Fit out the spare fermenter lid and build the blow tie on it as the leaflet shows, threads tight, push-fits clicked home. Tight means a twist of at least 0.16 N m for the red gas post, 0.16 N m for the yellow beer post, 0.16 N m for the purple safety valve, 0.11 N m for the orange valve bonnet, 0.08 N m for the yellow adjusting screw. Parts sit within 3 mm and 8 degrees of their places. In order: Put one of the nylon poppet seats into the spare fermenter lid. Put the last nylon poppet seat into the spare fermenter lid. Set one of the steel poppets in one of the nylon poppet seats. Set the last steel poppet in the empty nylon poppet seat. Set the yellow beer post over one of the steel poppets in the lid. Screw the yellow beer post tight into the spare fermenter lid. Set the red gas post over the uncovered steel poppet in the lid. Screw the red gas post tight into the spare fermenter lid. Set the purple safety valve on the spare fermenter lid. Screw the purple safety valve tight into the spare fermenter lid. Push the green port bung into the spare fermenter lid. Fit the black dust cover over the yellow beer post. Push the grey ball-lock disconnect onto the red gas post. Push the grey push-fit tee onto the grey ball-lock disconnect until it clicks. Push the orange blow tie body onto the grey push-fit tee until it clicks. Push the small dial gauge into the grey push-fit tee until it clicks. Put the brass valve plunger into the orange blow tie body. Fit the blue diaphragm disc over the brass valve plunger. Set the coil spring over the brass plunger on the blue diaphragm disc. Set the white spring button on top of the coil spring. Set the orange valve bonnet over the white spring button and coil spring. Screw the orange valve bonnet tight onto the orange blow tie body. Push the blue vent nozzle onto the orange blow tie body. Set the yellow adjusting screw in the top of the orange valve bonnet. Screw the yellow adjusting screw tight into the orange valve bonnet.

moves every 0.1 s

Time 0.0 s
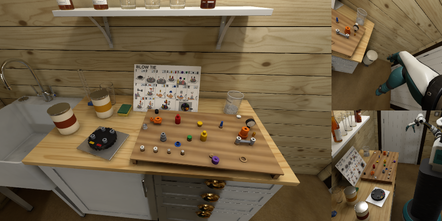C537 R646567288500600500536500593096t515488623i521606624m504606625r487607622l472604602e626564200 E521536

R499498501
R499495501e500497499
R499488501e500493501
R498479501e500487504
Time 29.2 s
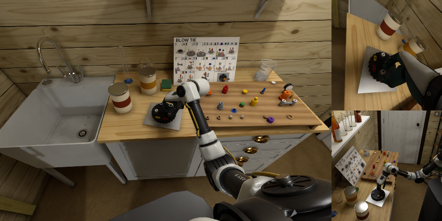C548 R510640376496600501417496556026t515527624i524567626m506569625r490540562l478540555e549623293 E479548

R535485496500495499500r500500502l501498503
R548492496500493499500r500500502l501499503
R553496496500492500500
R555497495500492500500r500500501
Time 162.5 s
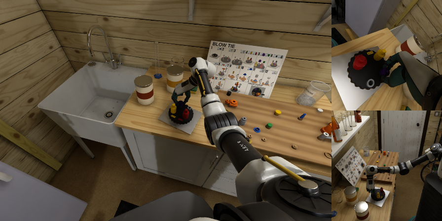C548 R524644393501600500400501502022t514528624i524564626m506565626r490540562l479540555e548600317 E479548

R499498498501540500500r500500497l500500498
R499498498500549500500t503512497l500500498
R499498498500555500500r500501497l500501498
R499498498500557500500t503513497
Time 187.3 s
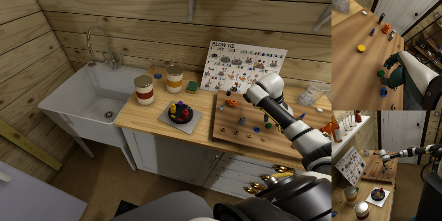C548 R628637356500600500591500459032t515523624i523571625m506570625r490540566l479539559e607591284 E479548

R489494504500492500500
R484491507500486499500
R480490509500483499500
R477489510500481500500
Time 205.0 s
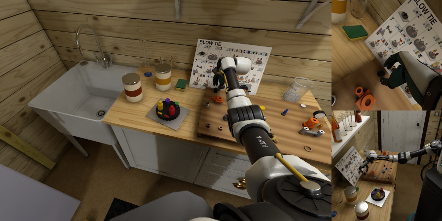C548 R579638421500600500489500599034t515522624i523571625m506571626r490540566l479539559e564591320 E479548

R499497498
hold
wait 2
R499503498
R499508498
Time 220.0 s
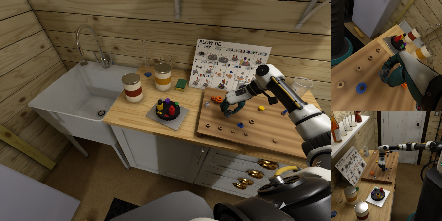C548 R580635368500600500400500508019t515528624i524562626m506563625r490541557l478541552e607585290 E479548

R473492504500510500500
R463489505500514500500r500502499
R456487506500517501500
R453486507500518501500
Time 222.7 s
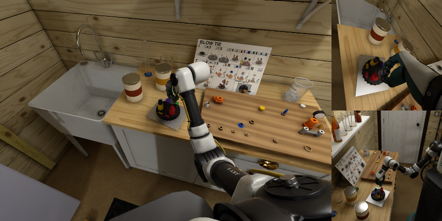C548 R511623380496600499448498585019t515528624i524562626m506563625r490543556l478541551e539620297 E479548

R498509494501500500500
R498509496
R499508498
R499505499
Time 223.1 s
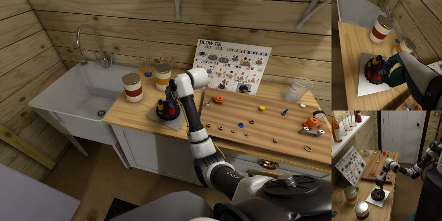C548 R511627379496600500448498585019t515528624i524562626m506563625r490543556l478541551e540622294 E479548

R499502499
R499501498
R499501498
R499501498
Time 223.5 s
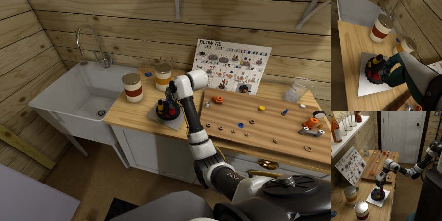C548 R511629379496600500448498585019t515528624i524562626m506563625r490543556l478541551e540623293 E479548

R499501499
hold
hold
hold
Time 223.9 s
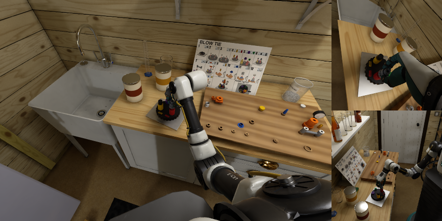C548 R511630379496600500448498585019t515528624i524562626m506563625r490543556l478541551e540623293 E479548

R500503499t503533487i497481492m500485493r500500501
R500507499t506545477i496474488m499479489
R500510498t506545476m499478489
R499510498t507546474i496473487m501478488r500501499
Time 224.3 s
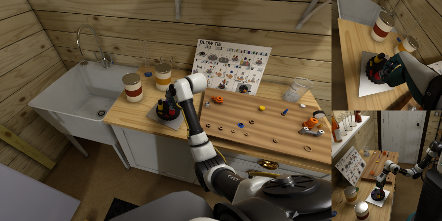C548 R511633379495600500448498585016t515530624i521562626m500559624r490543557l478541551e540624292 E479548

R500511499t506546475i498472487m505480490
R500514500t504545475
R499518499
R499521499t505546474i496473488m501479488
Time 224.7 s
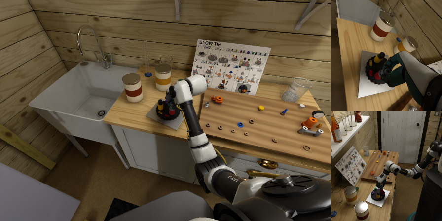C548 R511634381495600502448495586016t517530624i523561626m504561625r490543556l478541551e540624293 E479548

R499521499
R499520499
R499514499
R499508499
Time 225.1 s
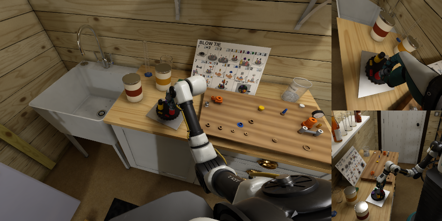C548 R511634381495600502448496585016t517529624i524561626m504560624r490543556l478541551e541624293 E479548

R499503499
R499499499
R499499498
hold
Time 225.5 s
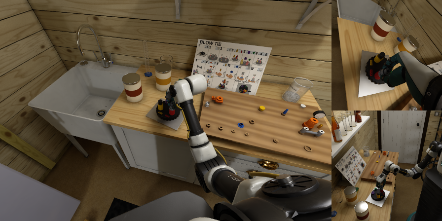C548 R511633379495600500448497585017t517529624i524561626m505561624r490543556l478541551e540624291 E479548

R499499498
hold
hold
R499497499
R499496499
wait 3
R499497498t502526491i498486495m501489495
R499498498t500499500i500499500m500499500
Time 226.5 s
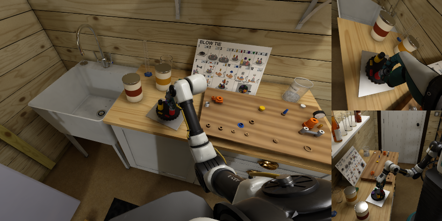C548 R511633379496600500448498585017t517529624i524561626m505561624r490543556l478541551e540624291 E479548

Rt500498500i500502500m500502500
R499499498t500497500i499504500m499504500
Rt499492499i500511499m500511500r500499502l500499501
Rt498493500i499512499m501513501r500498505l501497503
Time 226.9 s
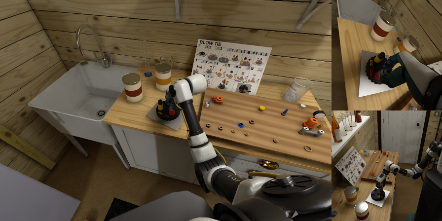C548 R511633379496600500448498585028t517524624i524567626m504567624r490543556l478541551e540624291 E479548

Rt498496500i500507499m502506500r500499504l500498505
R500496499t499500500i500501500m501500500r500497504l500499503
R500486499m501498500r500498504l500500502
R499475499t500506500i500496500m500496500r500499505l501500504
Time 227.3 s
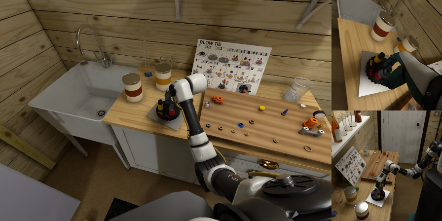C548 R511632379496600500448498585038t516520624i524573625m506572625r490540562l478539556e540623292 E479548

R499470499t499505500i500495500m500496500
R499471499i500495500m500496500
R499481498t500499500i500499500m500501500
Rt501510498i499495499m500496499r500500499l500500499
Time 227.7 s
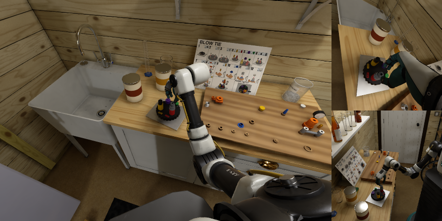C548 R511621379496600500448498585029t515525624i524568625m506569625r490540566l479539559e539621297 E479548

Rt500502500i500499500m500498500r499500500l500500501
Rt501510498i500494499m500495499r500500499l500500499
Rt500497501i500501500m500501501r500500501l500500501
Rm500501501 B500498497
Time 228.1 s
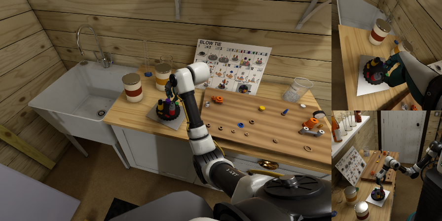C548 R511621379496600500448498585018t516532623i523564625m506565624r490540565l479539559e539621297 E479548

Ri500503501 B500493488
B500485475
B499477461
R504499500 B498469449
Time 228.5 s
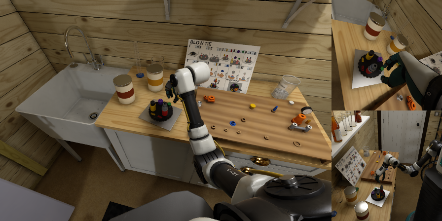C548 R512621379496600500448498585025t515527624i523567626m506567625r490540566l479539560e541621297 E479548

B498463439
B497459431
B497456425
B496455423
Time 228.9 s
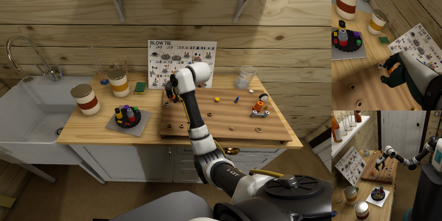C548 R511622379496600500448498585025t515527624i523567626m506567625r490540566l479539560e540621296 E479548

B496455423
B496456425
B497459430
B498464438
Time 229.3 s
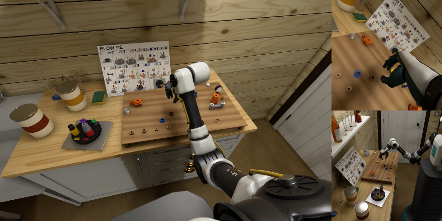C548 R511621379495600500448498585025t515527624i523567626m506567625r490540566l479539560e538621296 E479548

B498469447
B499476460
B499483471
B500491485
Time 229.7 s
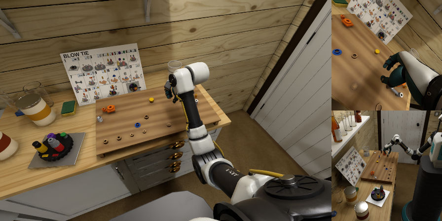C548 R510621379495600500448498585025t515527624i523567626m506567625r490540566l479539560e537621296 E479548

hold
hold
hold
hold
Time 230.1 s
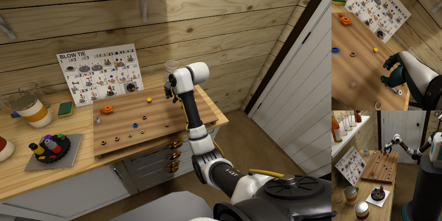C548 R510621379496600500448498585025t515527624i523567626m506567625r490540566l479539560e539620297 E479548

hold
hold
hold
hold
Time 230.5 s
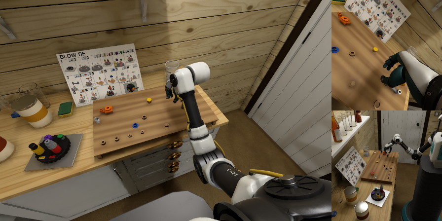C548 R511621379496600500448498585025t515527624i523567626m506567625r490540566l479539560e539620297 E479548

R500499499
R508501503500502499500
R518505508500505499500
R530510514500509498500
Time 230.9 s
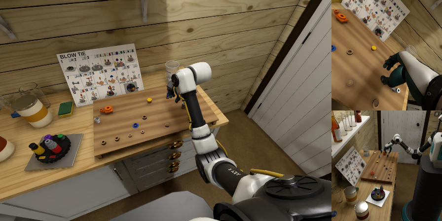C548 R515623381497600500451498587025t515527624i523567626m506567625r490540566l479539560e543620298 E479548

R538513518500511498500
R540513519500512498500
R536513517500511498500
R524514511500507498500
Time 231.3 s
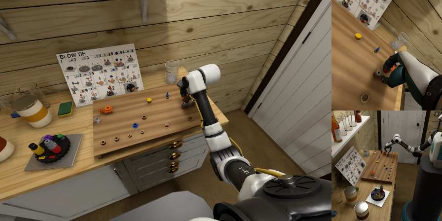C548 R530629389499600500465500594025t515527624i523567626m506567625r490540566l479539560e554619298 E479548

R512515505501503499500
R505510501
hold
hold
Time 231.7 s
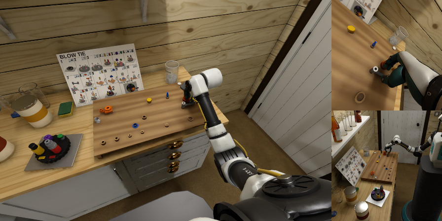C548 R534633390500600500468500595025t515527624i523567626m506567625r490540566l479539560e556619297 E479548

R499498499
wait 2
R499506499
R499514499
R499519498
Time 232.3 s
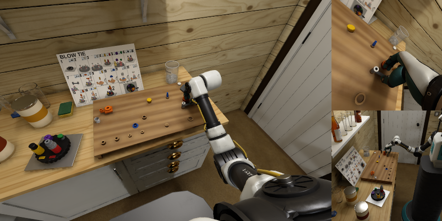C548 R534636391500600502468498595024t515527624i523567626m506565624r490540566l479539560e556620297 E479548

R500521497t500505500i500494499m500496500
R500523497i500494500m500498501
R500524497495500499500i500495500
Rt500504500i500496500
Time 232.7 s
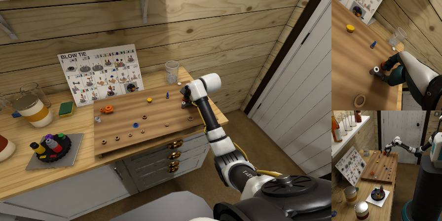C548 R534636393499600507468493594015t515532624i523561625m506563624r490540566l479539560e557621297 E479548

Ri500495500m500498501
Rt499504500i500495500
Rt499504500i500495500m501503501
Rt500504500i500494500
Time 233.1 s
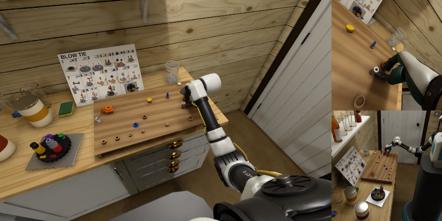C548 R534636393499600507468493594007t515536624i524555626m506563623r490540566l479539560e557621297 E479548

Rt500504500i500495500m500504502
Rt500504500m500505502
R500522497t500504500
R500517497t500502500
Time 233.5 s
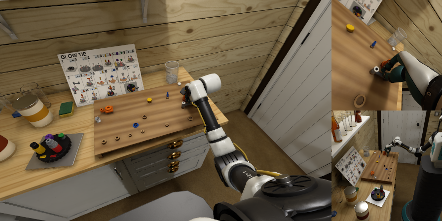C548 R534636393499600507468493594002t515541624i524551626m506564622r490540566l479539560e557621297 E479548

R500511497t501504498i499497498m500502502r500500499l500500499
R500500497t501510496i498494498m500499502r500500497l501500497
R499489498t502516493i498491496m500495500
R499475499t501506498i499495498m500498500r500500497l501501497
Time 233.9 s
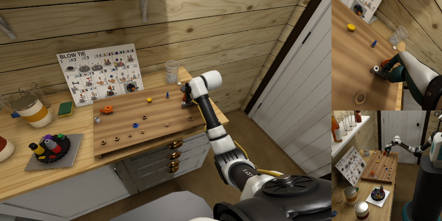C548 R534634391500600501468499595000t514546622i524550625m506562623r490540564l479539557e556620296 E479548

R498461499t501499500i500498499m500503501r500500497l501500497
R498464497r500500497l500500498
R499473497t501499502i499500500m500498502r500500504l500500504
R500485498i499500500m500497501
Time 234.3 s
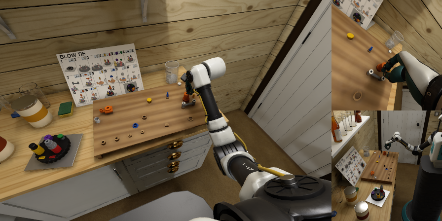C548 R534622391500600500468500595000t514543624i524551625m506564625r490540564l479539557e556616302 E479548

Rm500496500l500500504
Ri500499500m500495500
Rm500495500
Rm500495500
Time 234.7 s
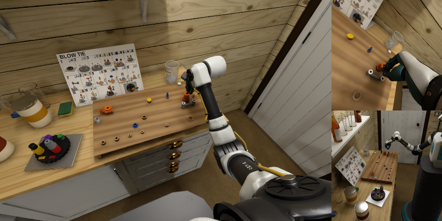C548 R534621391500600500468500595000t514543625i524552626m506558625r490540566l479539560e556615302 E479548

R499505498t501485500i501514501m500507500
R499517498t501484500i501516501m500510500
R499526499i500515500m500508500
R499527499i499505499
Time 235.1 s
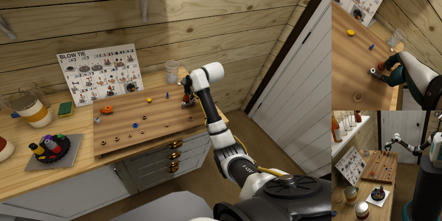C548 R534629391500600500468500595024t515528625i524567626m506566625r490540566l479539560e556617300 E479548

R499521499
R500510498t500499500
hold
hold
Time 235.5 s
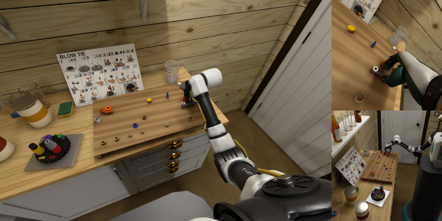C548 R534634390500600500468500595025t515527625i524567626m506567625r490540566l479539560e556619297 E479548

R499498499
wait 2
R499506499
R499515499
R499520498
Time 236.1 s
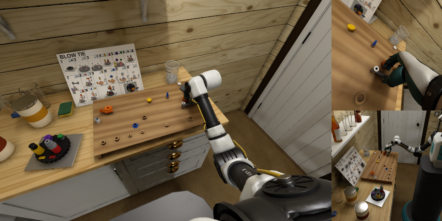C548 R534636391500600501468499595024t515527625i524567626m506565625r490540566l479539560e556620297 E479548

R500523497t500506500i500493500m500497501
R500524497
R500525498t500505500i500493500
Rt500505500m500495500
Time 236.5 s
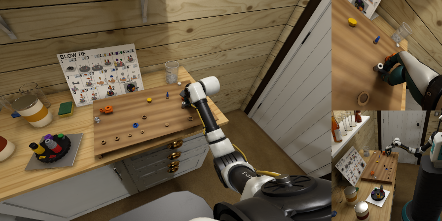C548 R534643391500600501468499595014t515532625i524560626m506562626r490540566l479539560e556621294 E479548

R498499499499501500500t500505500i500499500m500495500
Rt500505500m500494500
R499497497500500500500t500502499i500497499m500499499
Rt501509497i499494498m500496498r500500499l500500499
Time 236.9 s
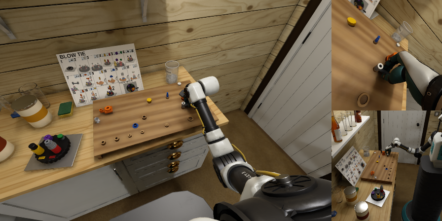C548 R534643390500600500468500595009t515535625i524559626m506558626r490540566l479539560e555621294 E479548

Rt502515494i499491497m500494496r500500497l500500497
Rt502518493i498490496m500492496l501500497
R499497499t502517494r500500497
R499492499r500500497l501501497
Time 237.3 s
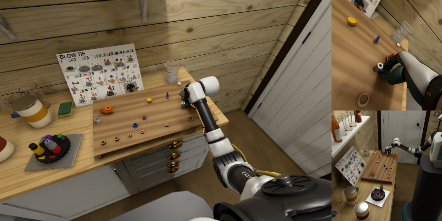C548 R534643390500600500468500595006t515537624i524558625m507558625r490540563l479539557e555621294 E479548

R499486499i498491497r500500497
R500479499r500500497l500500498
R500472499r500500497l500500498
R499465499
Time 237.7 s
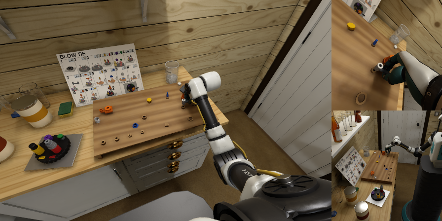C548 R534636391500600500468500595006t515536624i523558625m507558625r491540559l479540554e556619297 E479548

R499462499
R499466499r499501498l500501498
R499474498
R499486498
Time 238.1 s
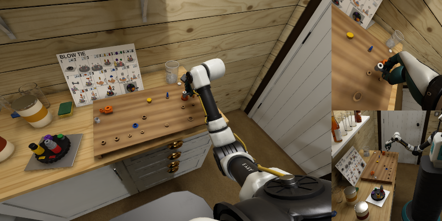C548 R534623391500600500468500595006t515536624i523558626m507558625r490540557l479541551e556616301 E479548

Rr500502499l500501499
hold
hold
B500500502
B499500508
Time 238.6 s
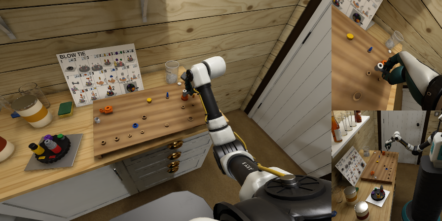C548 R533622391500600500468500595006t515536624i523558626m507558625r490542556l478542551e556615302 E479548

B498500518
B496500528
B495500537
B495500545
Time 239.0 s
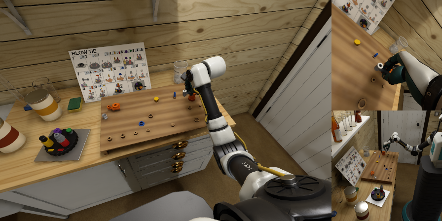C548 R533622390500600500468500595006t515536624i523558626m507558625r490542556l478542551e556615302 E479548

B494500553
B493500561
B492500567
B491499572
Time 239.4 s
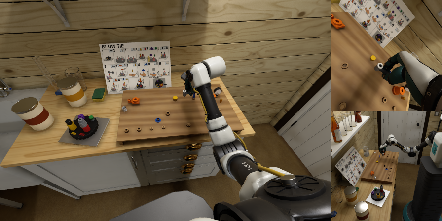C548 R533622391500600500468500595006t515536624i523558626m507558625r490542556l478542551e556615302 E479548

B490499578
B490499581
B490500583
B490500583
